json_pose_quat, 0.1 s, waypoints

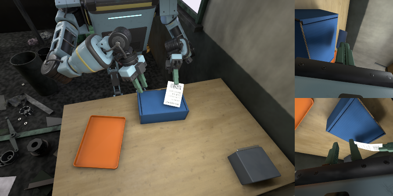R 520 -27 1045, 31 27 -91, -66 75 0, 28. L 511 145 1014, 89 -28 -36, 34 -13 93, 0. Base. Camera 907 -151 1483, -58 22 -78, 33 95 3
{"right": {"position": [0.520, -0.027, 1.045], "rotation": [0.197, -0.346, 0.914, 0.075], "gripper": 0.028}, "left": {"position": [0.511, 0.145, 1.014], "rotation": [0.453, 0.670, 0.481, 0.338], "gripper": 0.000}, "base": [0.000, 0.000, 0.000]}

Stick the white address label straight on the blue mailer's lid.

{"right": {"position": [0.533, -0.025, 1.029], "rotation": [0.200, -0.352, 0.911, 0.075]}, "left": {"position": [0.502, 0.118, 1.008], "rotation": [0.452, 0.614, 0.512, 0.395]}}
